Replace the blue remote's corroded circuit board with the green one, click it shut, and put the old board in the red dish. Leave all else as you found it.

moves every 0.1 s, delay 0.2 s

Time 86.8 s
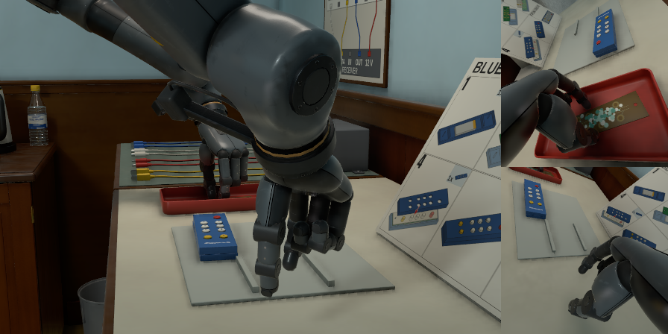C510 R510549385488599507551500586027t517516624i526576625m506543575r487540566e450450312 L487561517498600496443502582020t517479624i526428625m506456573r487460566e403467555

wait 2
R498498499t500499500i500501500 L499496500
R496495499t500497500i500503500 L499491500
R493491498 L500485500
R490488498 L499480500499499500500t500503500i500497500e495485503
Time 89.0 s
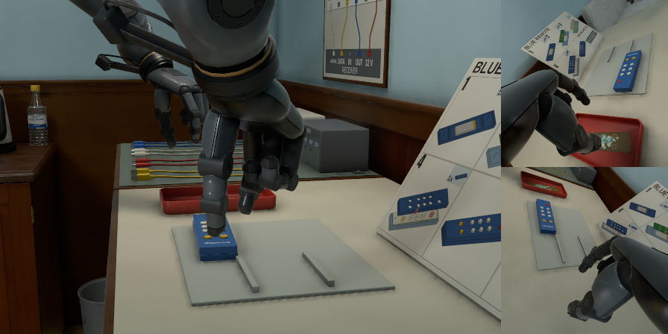C510 R499534383488599507551500586031t517514624i526579625m506543575r487540566e445425316 L472535514515597483423523560032t517486624i526421625m506457575r487460566e378441556

hold
hold
hold
hold
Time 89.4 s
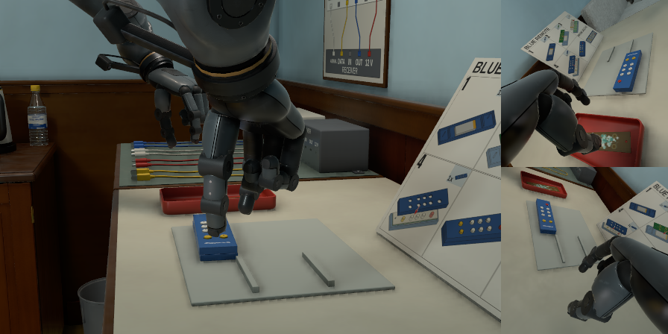C510 R499534383488599507551500586031t517514624i526579625m506543575r487540566e445425316 L472535514515597483423523560032t517486624i526421625m506457575r487460566e378441556

done
